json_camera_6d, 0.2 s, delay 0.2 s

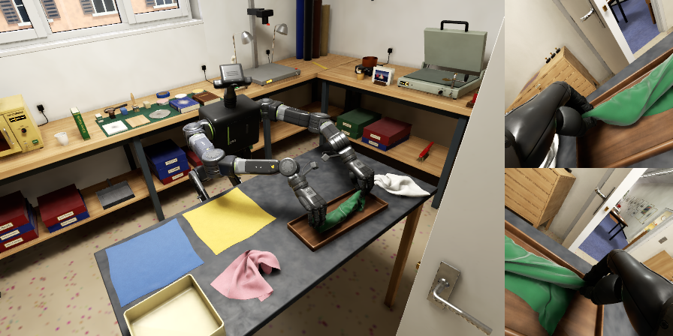R 241 192 1078, 21 91 35, 51 21 -84, 0, tips 16 38 125, 21 52 126, 6 49 126, -12 47 122, -28 49 110. L 433 101 1190, 21 91 35, -51 -20 84, 0, tips 15 -40 125, 21 -53 126, 3 -49 126, -13 -47 122, -27 -48 110. Base. Camera 823, -8 -84 -54
{"right": {"position": [0.241, 0.192, 1.078], "rotation": [0.834, -0.354, 0.422, 0.510, 0.205, -0.835], "gripper": 0.000, "thumb": [0.016, 0.038, 0.125], "index": [0.021, 0.052, 0.126], "middle": [0.006, 0.049, 0.126], "ring": [-0.012, 0.047, 0.122], "little": [-0.028, 0.049, 0.110]}, "left": {"position": [0.433, 0.101, 1.190], "rotation": [-0.835, 0.355, -0.421, -0.508, -0.204, 0.837], "gripper": 0.000, "thumb": [0.015, -0.040, 0.125], "index": [0.021, -0.053, 0.126], "middle": [0.003, -0.049, 0.126], "ring": [-0.013, -0.047, 0.122], "little": [-0.027, -0.048, 0.110]}, "base": [0.000, 0.000, 0.000]}

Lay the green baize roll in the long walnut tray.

{"right": {"position": [0.245, 0.206, 1.080], "rotation": [0.834, -0.353, 0.424, 0.511, 0.206, -0.835], "gripper": 0.000, "thumb": [0.020, 0.080, 0.102], "index": [0.019, 0.028, 0.114], "middle": [0.005, 0.037, 0.120], "ring": [-0.012, 0.047, 0.122], "little": [-0.028, 0.049, 0.110]}, "left": {"position": [0.440, 0.114, 1.189], "rotation": [-0.835, 0.355, -0.421, -0.509, -0.203, 0.837], "gripper": 0.000, "thumb": [0.020, -0.079, 0.102], "index": [0.019, -0.030, 0.114], "middle": [0.005, -0.035, 0.118], "ring": [-0.012, -0.048, 0.122], "little": [-0.027, -0.048, 0.110]}, "base": [0.000, 0.000, 0.000]}
